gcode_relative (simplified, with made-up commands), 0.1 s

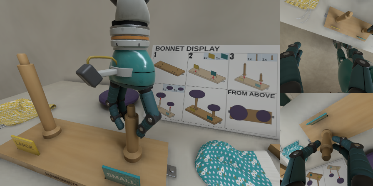R 386 17 111, -2 1 -100, 64 77 -1, 29, tips 0 -24 145, 12 23 146, -12 23 146. L 351 344 353, 0 0 -100, 1 -100 0, 126, tips 0 75 145, 12 -74 147, -12 -74 147. Base. Head 0 23. Camera 200 0 264, 92 0 -40, 0 -100 0

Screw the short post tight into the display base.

T1 G91 G1 X0.6 Y-0.6 Z0.4 A0.4 B0.1 C11.7 S30.3
